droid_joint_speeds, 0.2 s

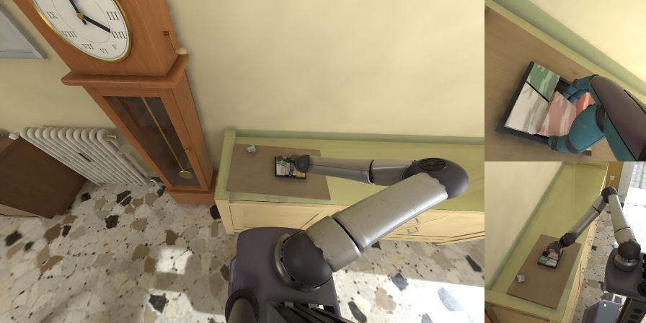R joints 60 69 55 116 47 -41 -84, 524 -91 56, 0 2 -100, 98 -21 -1, 62, tips 15 7 124, 23 85 126, 6 83 125, -10 42 56, -22 42 51. Torso joints 846. Base. Camera 15 156 820, 58 3 -82, 5 -100 0

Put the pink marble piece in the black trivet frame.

[-0.01, 0.05, -0.03, -0.02, -0.07, 0.00, 0.03, 0.51, 0.000, 0.000, 0.000, 0.000, 0.000, 0.000, 0.000, 0.000, 0.000, 0.000, 0.000, 0.000, 0.000, 0.000, 0.000, 0.000, 0.000, 0.000, 0.00]
